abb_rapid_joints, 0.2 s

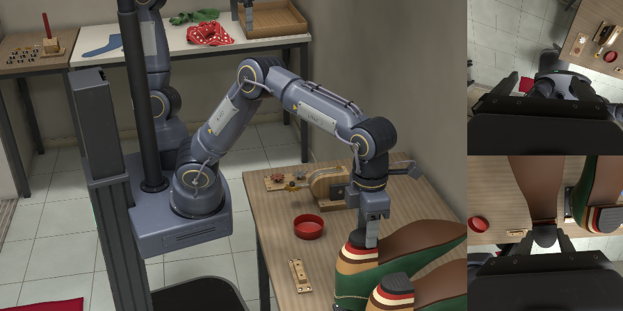R joints 25 24 -54 61 14 84 -59, 286 -656 245, 0 1 -100, -22 -97 -1, 48. L joints -32 6 2 69 -18 115 28, 340 163 465, 0 0 -100, 0 -100 0, 110. Torso joints 482. Base. Camera -251 -1455 990, 27 82 -50, 94 -35 -7
T_ROB_R: MoveAbsJ [24.5,24.3,-53.9,61.5,13.7,84.0,-58.8], vmax, fine, tool0;
T_ROB_R: g_MoveTo 48.3;
T_ROB_L: MoveAbsJ [-32.3,6.0,2.4,69.5,-18.4,115.2,28.4], vmax, fine, tool0;
T_ROB_L: g_MoveTo 110.0;
Set_torso [482.3];
Set_base [0.0,0.0,0.0];

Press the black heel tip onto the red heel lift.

T_ROB_R: MoveAbsJ [24.5,24.2,-53.9,61.8,13.7,83.8,-58.8], vmax, fine, tool0;
T_ROB_R: g_MoveTo 38.8;
Set_base [0.1,0.0,0.0];
